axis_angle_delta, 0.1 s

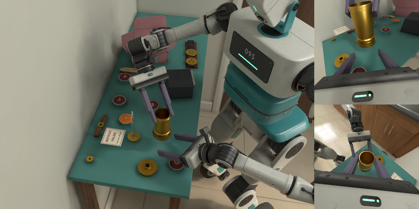R 461 -41 168, 0 71 -71, 100 0 0, 57. L 451 2 43, 32 -81 -50, -93 -37 0, 90. Base. Camera 859 624 1025, -34 -61 -72, -88 48 1

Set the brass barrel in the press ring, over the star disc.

right position: 0.7 -0.2 -3.2; rotation: 0.00 0.00 1.00 6.0; gripper: 4.7
left rotation: 0.97 0.21 0.12 0.1
base: 0.0 0.0 0.0
